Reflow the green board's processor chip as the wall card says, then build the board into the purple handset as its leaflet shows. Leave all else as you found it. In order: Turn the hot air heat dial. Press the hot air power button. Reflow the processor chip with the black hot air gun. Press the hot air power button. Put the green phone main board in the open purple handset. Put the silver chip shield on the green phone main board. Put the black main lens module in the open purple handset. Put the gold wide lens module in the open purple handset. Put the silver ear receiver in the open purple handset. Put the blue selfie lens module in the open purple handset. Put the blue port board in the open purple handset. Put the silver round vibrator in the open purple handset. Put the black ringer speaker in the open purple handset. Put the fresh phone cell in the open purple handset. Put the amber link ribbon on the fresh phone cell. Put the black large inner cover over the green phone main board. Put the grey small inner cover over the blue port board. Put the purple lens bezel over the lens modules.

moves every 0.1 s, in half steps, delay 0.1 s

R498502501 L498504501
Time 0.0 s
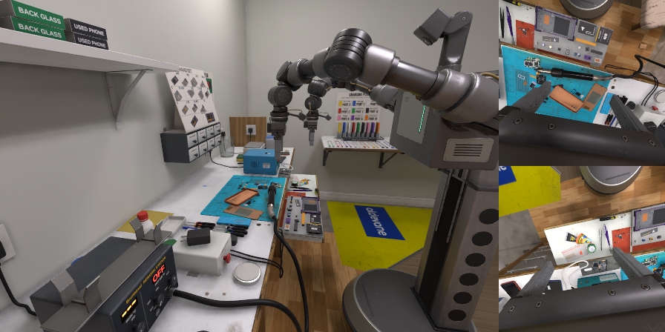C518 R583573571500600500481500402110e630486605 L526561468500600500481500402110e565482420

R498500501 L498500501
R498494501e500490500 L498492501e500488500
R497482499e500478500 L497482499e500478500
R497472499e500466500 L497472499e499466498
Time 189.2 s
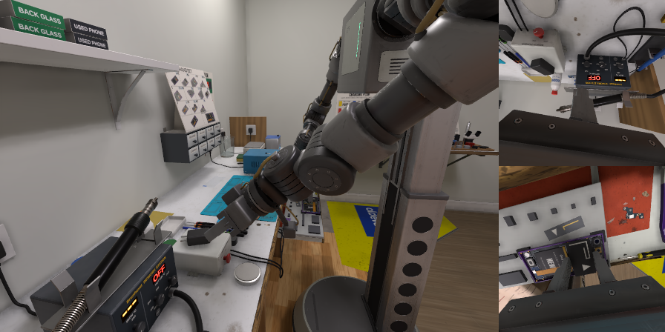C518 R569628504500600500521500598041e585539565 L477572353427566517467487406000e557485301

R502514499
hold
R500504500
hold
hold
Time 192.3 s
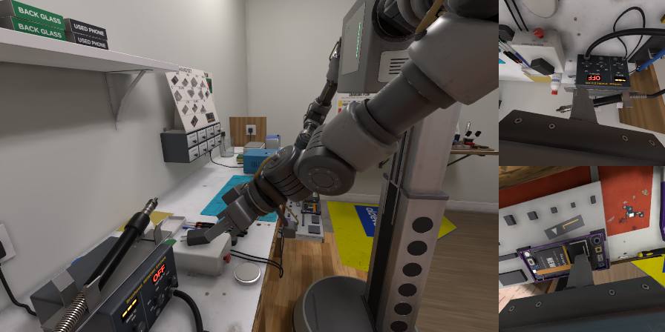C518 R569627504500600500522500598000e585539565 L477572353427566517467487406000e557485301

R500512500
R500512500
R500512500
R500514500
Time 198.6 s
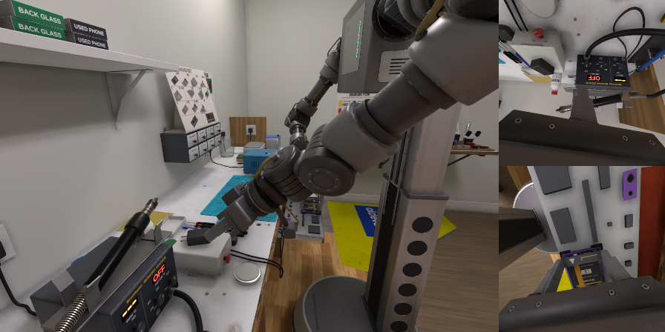C518 R563627479500600500402500521070e556538540 L477572353427566517467487406000e557485301

hold
hold
hold
R500510500
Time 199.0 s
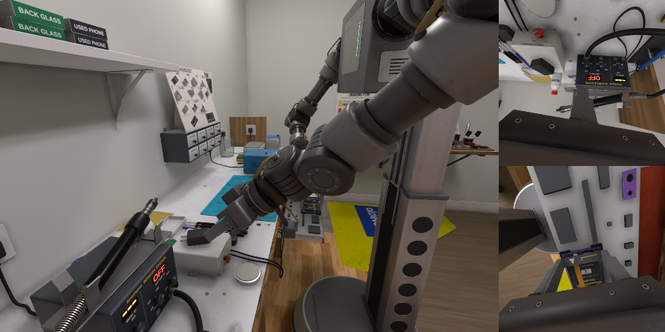C518 R563627479500600500402500522070e556538540 L477572353427566517467487406000e557485301

R501516502
R501516502
R500512500
R500508500
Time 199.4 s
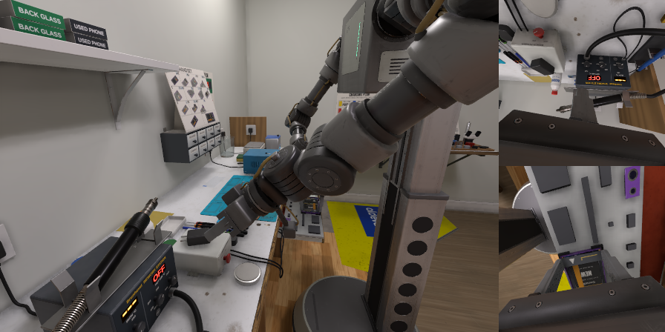C518 R563629479500600500402500522070e557538540 L477572353427566516467487406000e557485301

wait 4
R501504502
hold
hold
R499504503500500500510
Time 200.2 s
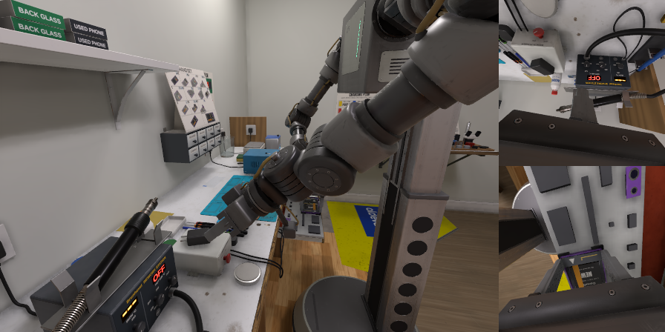C518 R563629479500600500402500522070e557538540 L477572353427566517467487406000e557485301

R499504503500500500505
hold
hold
hold
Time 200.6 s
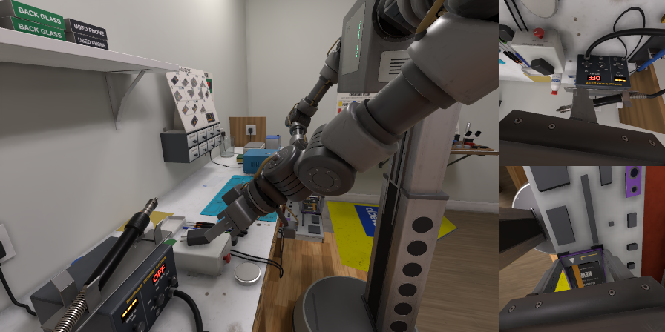C518 R563630480500600500402500522076e557538540 L477572353427566517467487406000e557485301

R500498500
R500492500
R500488500
R500488500
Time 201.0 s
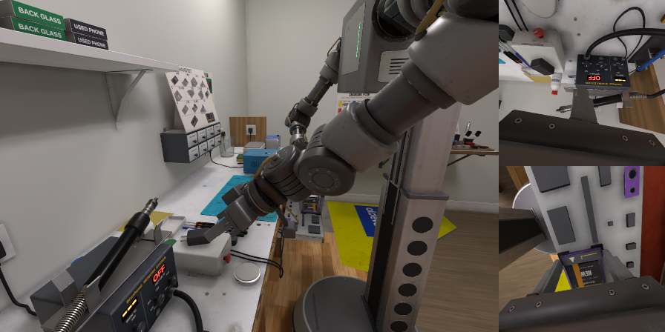C518 R563628480500600500402500522075e557538540 L477572353427566517467487406000e557485301

R500492500
R500496500
hold
hold
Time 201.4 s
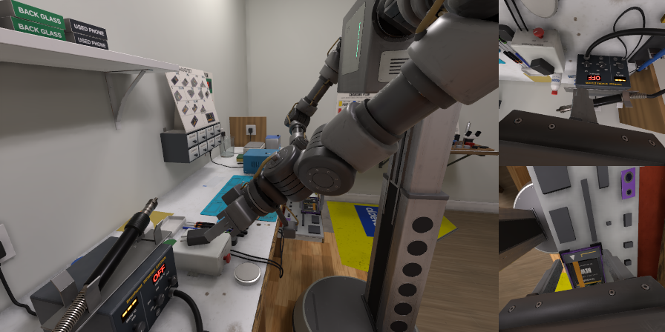C518 R563626480500600500402500522075e556537540 L477572353427566517467487406000e557485301

hold
R500504500500500500460
R500506500500500500460
R502506499500500500460
R502504499500500500460
R500504500500500500460
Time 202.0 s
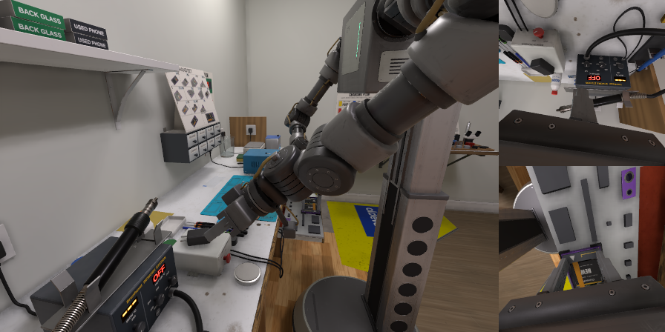C518 R563627479500600500402500522038e556538540 L477572353427566517467487406000e557485301

R500506500500500500469
hold
R500506500
R500508500
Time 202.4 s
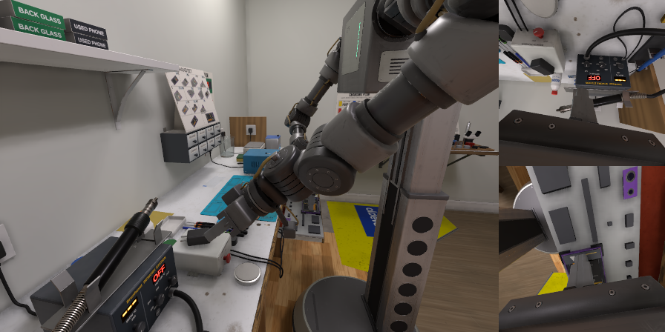C518 R563627479500600500402500522000e556538540 L477572353427566517467487406000e557485301

R501512502
R501512502
R500512500
R500512500
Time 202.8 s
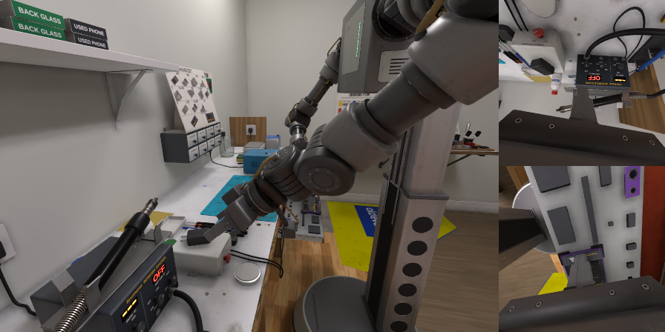C518 R563629480500600500402500522000e557538540 L477572353427566517467487406000e557485301

R500516500
R500520500
R500524500
hold
